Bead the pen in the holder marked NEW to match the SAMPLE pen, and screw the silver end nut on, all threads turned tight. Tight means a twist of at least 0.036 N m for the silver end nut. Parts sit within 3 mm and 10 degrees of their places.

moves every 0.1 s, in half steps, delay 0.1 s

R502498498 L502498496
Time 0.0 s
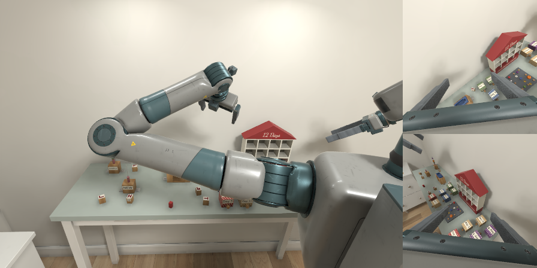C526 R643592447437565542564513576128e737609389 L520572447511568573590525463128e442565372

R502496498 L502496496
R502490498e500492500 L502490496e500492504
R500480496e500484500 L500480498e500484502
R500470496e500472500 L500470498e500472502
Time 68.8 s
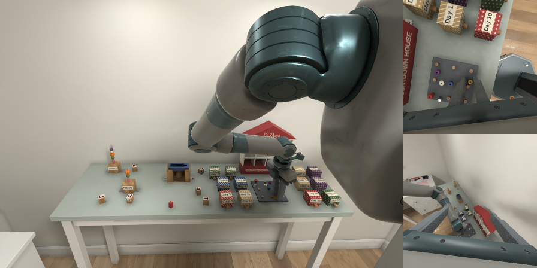C526 R612517438431565532551513585128e713534396 L593662427512599505539500408022e504577405

hold
L498498498500500500497
hold
L500498498500500500497
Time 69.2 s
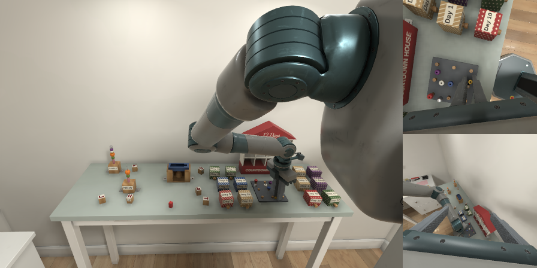C526 R612517438431565532551513585128e713534396 L593662427512599505539500408016e504577405

hold
L500498498500500500497
hold
hold
L498498498500500500496
L498498498500500500508
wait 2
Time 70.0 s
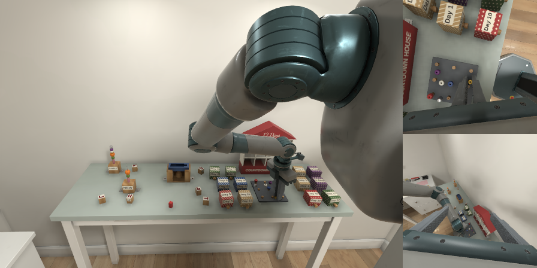C526 R612518438431565532551513585128e713534396 L593662427512599505539500408013e504577405

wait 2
L500470498
L500440498
L500400500
L496380498500498500500
L484366500500494500500
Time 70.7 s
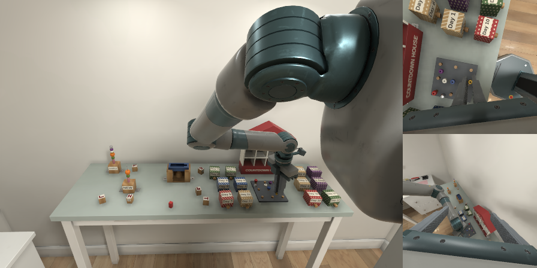C526 R612518438431565532551513585128e713534396 L593652427512599505539500408013e502572409

L468368498500490500500e466450526
L436382500498480502500e442456510
L410404503498470500500e422460495
L382436505498462500500e400464475
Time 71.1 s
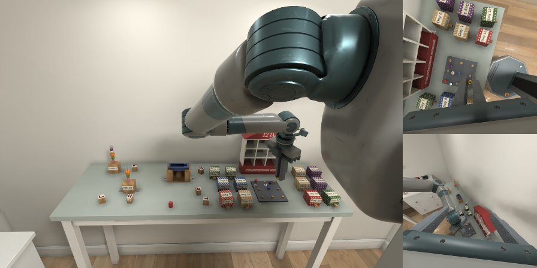C526 R612518438431565532551513585128e713534396 L587630427512599506545500411013e493564411

L368462505500456500500
L358482505500454502500
L356494505500452502500
L356498507500452502500
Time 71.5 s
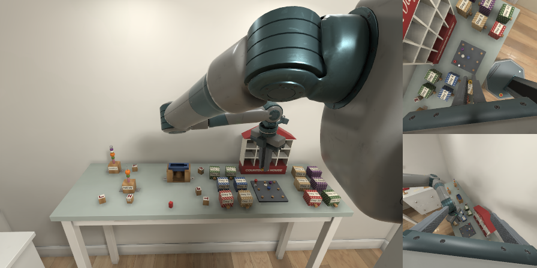C526 R611517438431565532551513585128e713534396 L565624429510599509566500425013e473559403

L358500507500452500500
L358500507500452500500
L358500505500454500500
L358498505500454500500
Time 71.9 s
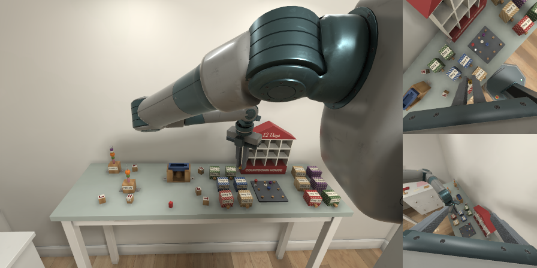C526 R611517438431565532551513585128e713534396 L541624430507599511584500446013e455552390

L358498505500454502500
L358498507500452502500
L358500505500452502500
L358498505500452500500
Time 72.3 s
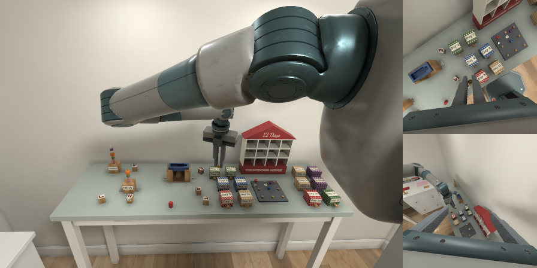C526 R611517438431565532551513585128e713534396 L518624431504599512596500471013e442542378

L358498505500452500500
L360498505502452500500
L360498505502452500500
L360498505502454502500
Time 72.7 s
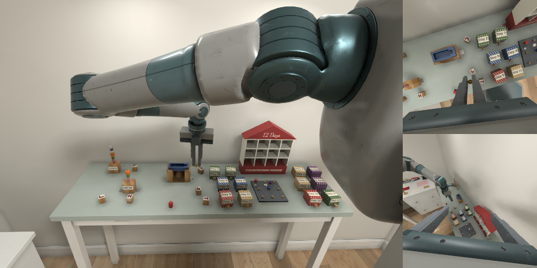C526 R611517438431565532551513585128e713534396 L491625432500599513600500502013e433531366

L358498505500454502500
L358498505500454502500
L358498503500452500500
L358496503500452500500
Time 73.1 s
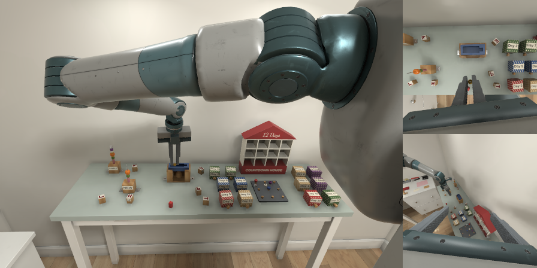C526 R611517438431565532551513585128e713534396 L470625434497599512597500526013e429522359

L360496503502452500500
L360496505502452502500
L360498505502454502500
L368498505500456502500
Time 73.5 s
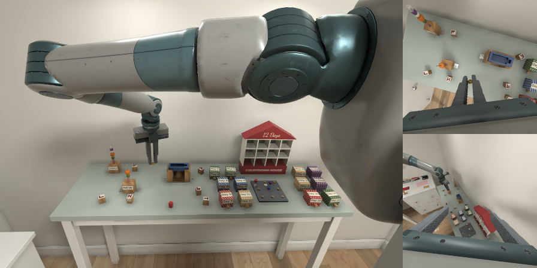C526 R611517438431565532551513585128e713534396 L446625434494599511586499551013e427517355

L378498503500460502500
L404496501500468502500
L432498499500476502500
L464502498
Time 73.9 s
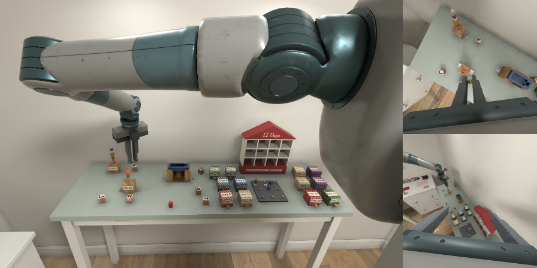C526 R611518439431565532551513585128e713534396 L426625435492599509572500569013e427516354

L486506498
hold
hold
hold
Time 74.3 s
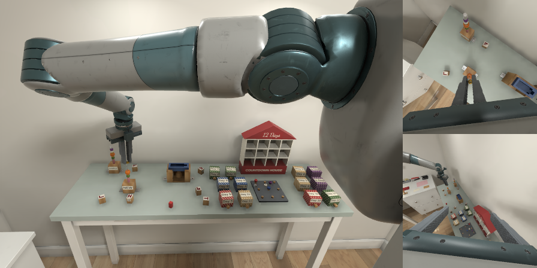C526 R611517438431565532551513585128e713534396 L423626435491599509569500572013e427517355

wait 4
L504496498
hold
hold
hold
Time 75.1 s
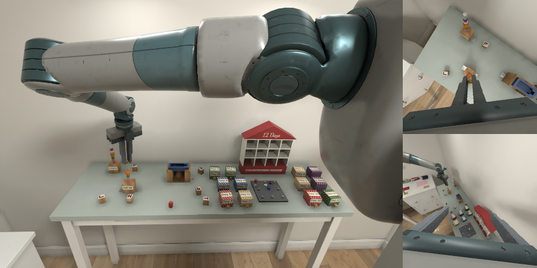C526 R611517438431565532551513585128e713534396 L423626435490599509570500572013e427517355

L500498496500498498507
L498498498
L494500500
L492502502
L494504502
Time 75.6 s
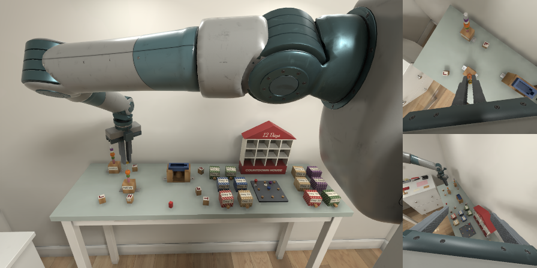C526 R611517438431565532551513585128e713534396 L422627436491599509569500572013e427517355

L496504500
L500504498
L500504498
L502506498
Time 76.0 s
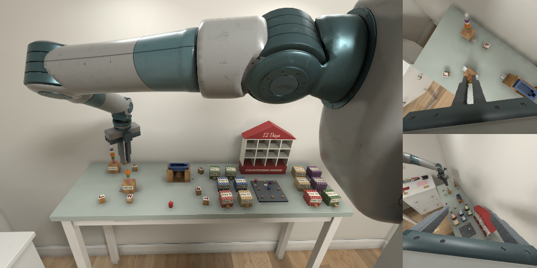C526 R611517438431565532551513585128e713534396 L421628436491599509569500572013e427518355

L502506498
L502508498
L502508498
L502510498
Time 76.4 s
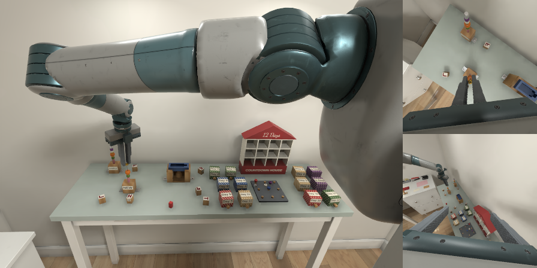C526 R611517438431565532551513585128e713534396 L421629436491599509569500572013e428519356

L502512498
L502512498
L502512496
L502512496
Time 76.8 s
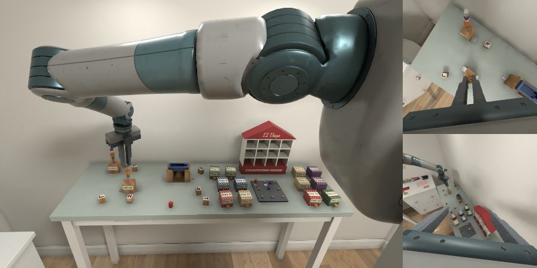C526 R611517438431565532551513585128e713534396 L421632436491599509569500572013e428521357

L500512498
L500512498
L502512498
L502510498
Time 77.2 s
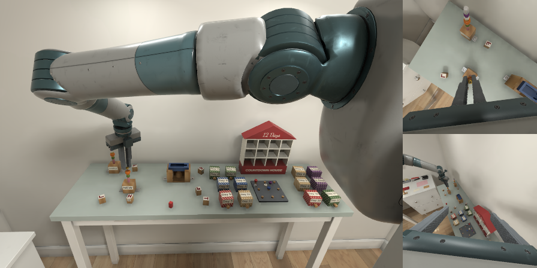C526 R611517438431565532551513585128e713534396 L421634436491599509569500572013e428522357

L502510498
L502506498
L502504498
hold
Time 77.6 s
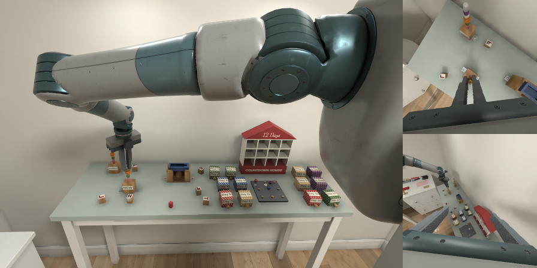C526 R611517438431565532551513585128e713534396 L421636436491599509569500572013e429523358

hold
hold
L502496498500500500511
hold
hold
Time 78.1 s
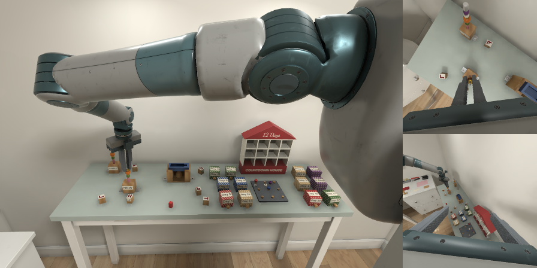C526 R611517438431565532551513585128e713534396 L421636436491599509569500572024e429523358

hold
L502492498
L504472496
L514448494502502502500
L540436496504508502500
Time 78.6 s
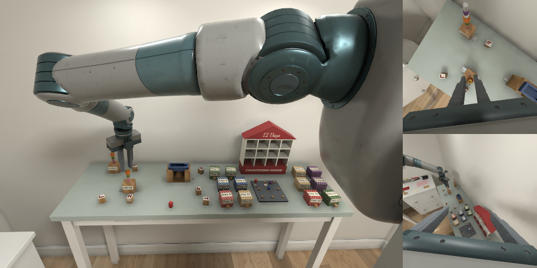C526 R611518439431565532551513585128e713534396 L421634436491599509569500572024e428521357

L574440497506514502500
L606462501508520502500
L624480505510524502500
L634494509510526502500
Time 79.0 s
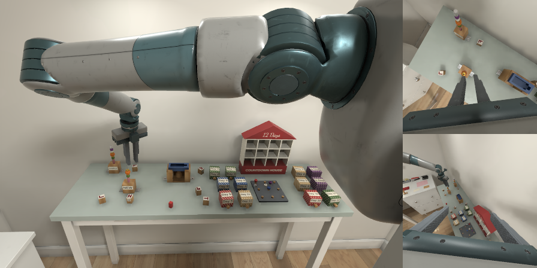C526 R611517438431565532551513585128e713534396 L434626436491599513575498566024e427517354

L636500511510528502500
L638500511510528502500
L638500509512528502500
L638498509512528502500
